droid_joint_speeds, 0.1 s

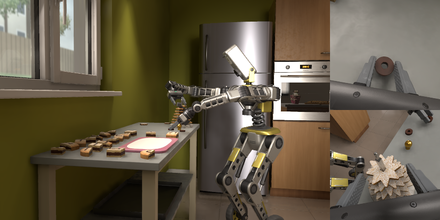R joints 96 78 -86 90 -42 83 -71, 428 -312 995, 8 76 -65, 100 -10 0, 80. L joints 92 4 -118 46 -53 23 -20, 689 -40 854, 53 -55 -64, -72 -70 0, 35. Torso joints 317. Base. Camera 1834 1615 1072, -55 -83 -5, -83 55 1

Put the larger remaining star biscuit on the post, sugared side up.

[-0.08, 0.08, 0.05, -0.47, -0.11, -0.04, 0.00, 0.29, 0.33, 0.17, 0.16, 0.56, 0.01, 0.19, -0.09, 0.70, -0.001, 0.000, 0.000, 0.00]
